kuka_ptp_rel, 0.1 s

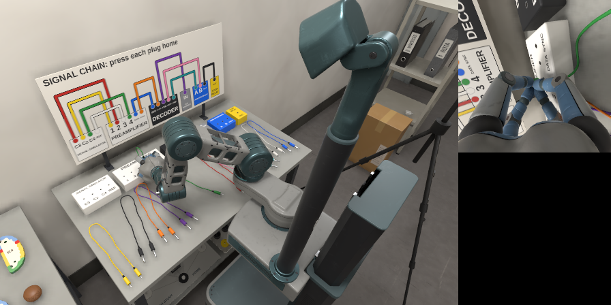R joints -3 -62 52 125 64 -11 -43, 634 188 77, 89 -17 -43, -8 85 -52, 7, tips 0 -15 156, 9 0 153, 0 10 154, -12 0 155. Torso joints 588. Base. Camera -167 577 965, 47 -54 -70, -72 -69 6

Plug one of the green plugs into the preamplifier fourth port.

PTP_REL {A1 -0.01, A2 0.03, A3 0.16, A4 -0.11, A5 0.00, A6 -0.04, A7 0.04}
GRIP(0.0)
